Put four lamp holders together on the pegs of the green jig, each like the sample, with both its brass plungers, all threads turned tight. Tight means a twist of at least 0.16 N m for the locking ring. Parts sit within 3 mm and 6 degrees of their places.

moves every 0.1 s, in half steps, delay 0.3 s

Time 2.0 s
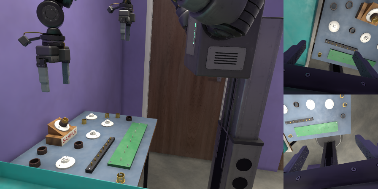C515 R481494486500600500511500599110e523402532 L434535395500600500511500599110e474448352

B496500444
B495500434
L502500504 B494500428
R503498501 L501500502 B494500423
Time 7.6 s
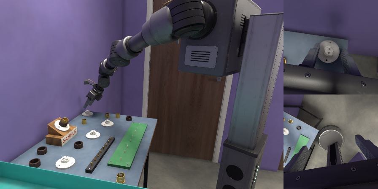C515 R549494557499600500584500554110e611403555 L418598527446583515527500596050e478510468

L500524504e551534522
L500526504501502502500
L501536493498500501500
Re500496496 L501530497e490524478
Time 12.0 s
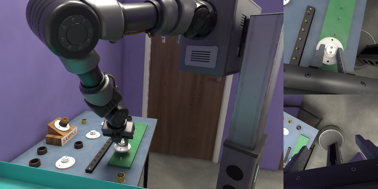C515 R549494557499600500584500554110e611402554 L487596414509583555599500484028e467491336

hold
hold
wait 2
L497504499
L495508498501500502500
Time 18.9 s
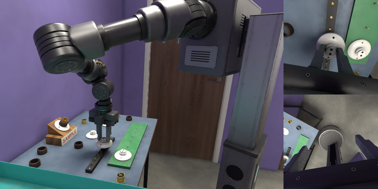C515 R549494557500600500584500554110e611402554 L469597421500600500595500470029e451505368

L553516532500492500500e498510590
L531516515500496500500e503512547
hold
hold
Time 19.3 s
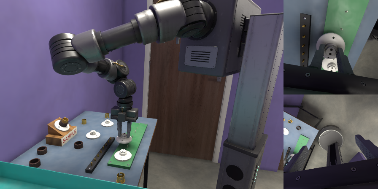C515 R549494557500600500584500554110e611402554 L488598433500600500598500479029e446508394

hold
L500500500
hold
L502504499
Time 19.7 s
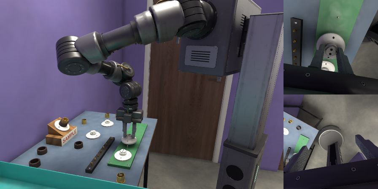C515 R549494557499600500584500554110e611402554 L492600434500600500598500480029e447510400

L502508499
L501512497
L500512500
L500514500
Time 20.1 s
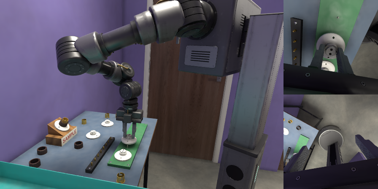C515 R549494557499600500584500554110e611402554 L492600435500600500598500480029e447510400

L500512500
L500512500
L500512500
L500512500
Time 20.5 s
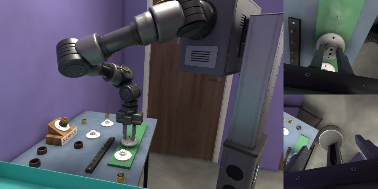C515 R549494557499600500584500554110e611402554 L492603434500600500598500480029e447512399

hold
L500500500
hold
hold
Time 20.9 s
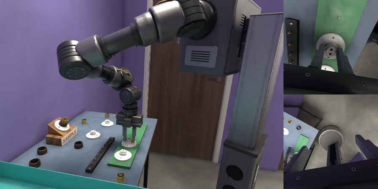C515 R549494557499600500584500554110e611402554 L492605434500600500598500480029e448513398

hold
hold
hold
L500500500500500500513
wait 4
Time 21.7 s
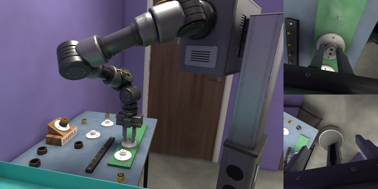C515 R549494557499600500584500554110e611402554 L492605434500600500598500480029e448513398

L500492500
L500478500
L496466502500506500500
L489458505500514500508e486462513
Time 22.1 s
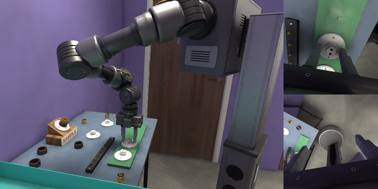C515 R549494557499600500584500554110e611402554 L492605434500600500598500480042e448513398

L471466515500532500500e484456509
L453482522500554500500
L438494529500574500500
L429498533500586500500
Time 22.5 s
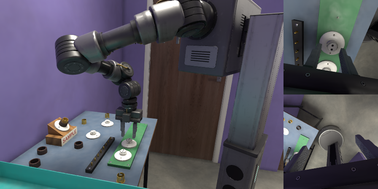C515 R549494557499600500584500554110e611402554 L491598435500600500597500474042e446509399

L424500535500594500500
L423500538500594500500
L421500539500596500500e493474509
L423500538500596500500e493472518
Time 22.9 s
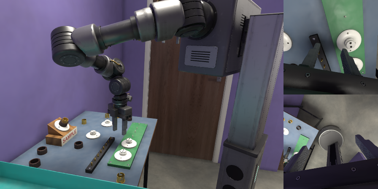C515 R549494557499600500584500554110e611402554 L479597441500600500572500431050e444503398

L423498538500596500500
L422498536500594500500
L425500533501590502500
L431504532501586502500
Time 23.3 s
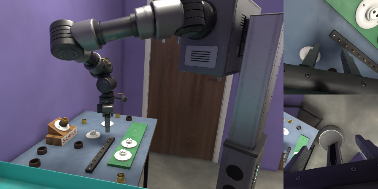C515 R549494557499600500584500554110e611402554 L463597448500600500516500401050e443498399

L445510528501568502500
L462516519500546500500
L480516509500526500500
hold
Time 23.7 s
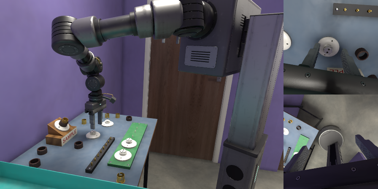C515 R549494557499600500584500554110e611402554 L449597455500600500458500409050e442495404

L498502501
hold
hold
L501508502
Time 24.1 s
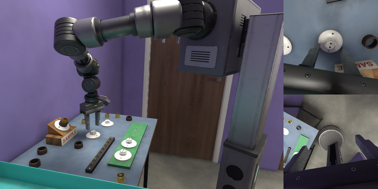C515 R549494557499600500584500554110e611402554 L445600457500600500444500417050e443495407

L501518502
L500528500
L500532500
L502530499e504512509
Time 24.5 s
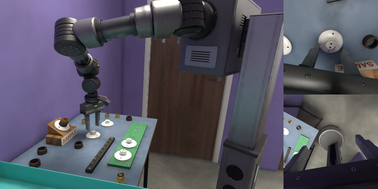C515 R549494557499600500584500554110e611402554 L445601457500600500444500417050e443495407

L500524500
L500514500
L500506500500500500460
L500502500500500500460
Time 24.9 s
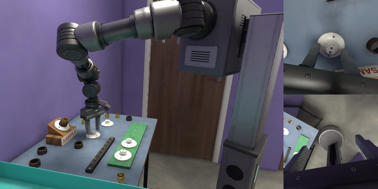C515 R549494557500600500584500554110e611402554 L446607457500600500444500417050e444499409

L500500500500500500460
L500500500500500500460
L500500500500500500470
hold
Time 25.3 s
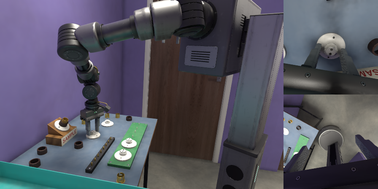C515 R549494557499600500584500554110e611402554 L445608457500600500444500417037e444500410

L502498499
L502484499
L504466500500496500500
L516448502500480500500
L537442499500462500500
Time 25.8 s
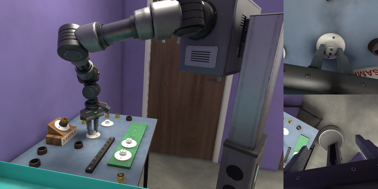C515 R549494557499600500584500554110e611402554 L445608457500600500444500417029e444500410

L561456500500436500500
L580476503500414500500
L590494502500402500500e506520513
L592500502500398500500
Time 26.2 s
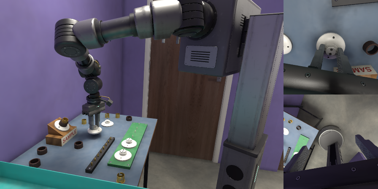C515 R549494557500600500584500554110e611402554 L449600457500600500454500411029e443496407

L594502501500396500500
L595502503499394498500
L595500503500396500500e513528545
L594500501500396500500e514512562
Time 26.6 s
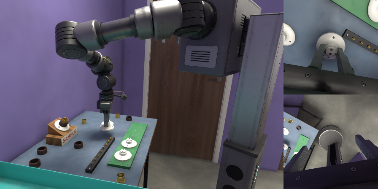C515 R549494557500600500584500554110e611402554 L465597457499600500514500401029e443498408

L589502503500402500500e515504570
L582504504499408498500e518502571
L562512502499430498500e519512553
L539518500500454500500
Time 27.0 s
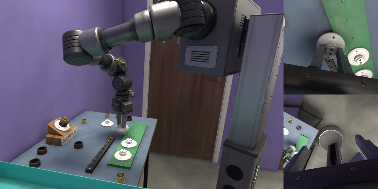C515 R549494557500600500584500554110e611402554 L483597457499600500575501434029e446504417

L519516498500478500500
hold
hold
hold
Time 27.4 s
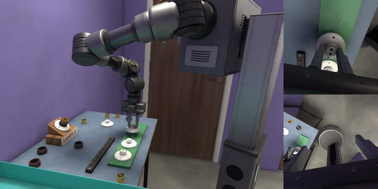C515 R549494557499600500584500554110e611402554 L496599458500600500597500477029e449506427

hold
L502502499
L502506499500498500500
L501510497
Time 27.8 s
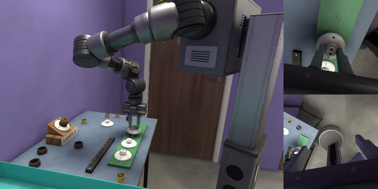C515 R549494557500600500584500554110e611402554 L497600458500600500598500480029e450507428

L499512498
L500512500
L500512500
L500512500
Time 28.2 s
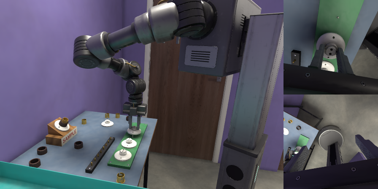C515 R549494557499600500584500554110e611402554 L497601458500600500598500481029e450508428

L500512500
L500512500
L500510500
hold
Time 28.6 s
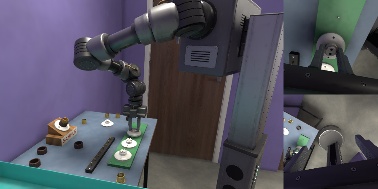C515 R549494557499600500584500554110e611402554 L497603458500600500598500481029e451510427

L500500500
hold
hold
hold
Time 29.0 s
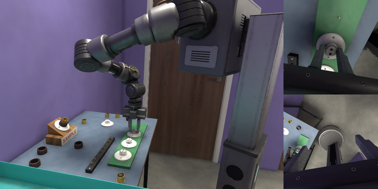C515 R549494557499600500584500554110e611402554 L497605458500600500598500481029e451511426

hold
hold
L500500500500500500513
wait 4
L502488499
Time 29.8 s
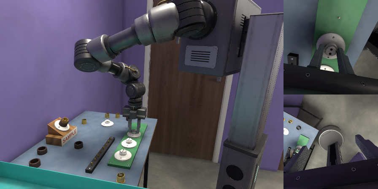C515 R549494557499600500584500554110e611402554 L497605458500600500598500481038e451511426

L500474500
L492462508500502500500
L479460518500506500508
L459468535500512500500
